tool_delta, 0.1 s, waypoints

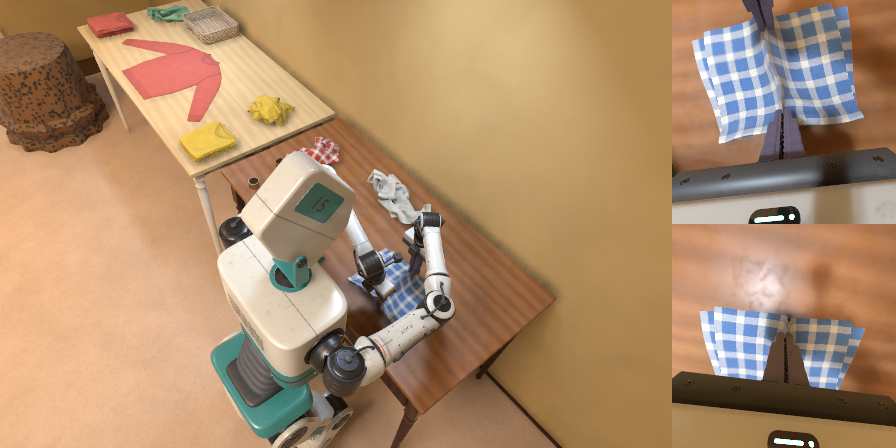R 315 1287 867, -3 100 -2, 60 0 -80, 2. L 195 1282 766, 23 96 19, 60 1 -80, 2. Base. Camera 2118, 3 77 64, 100 -3 0

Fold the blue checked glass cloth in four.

R485500513500496500498 L497500507500506500503 B500500500
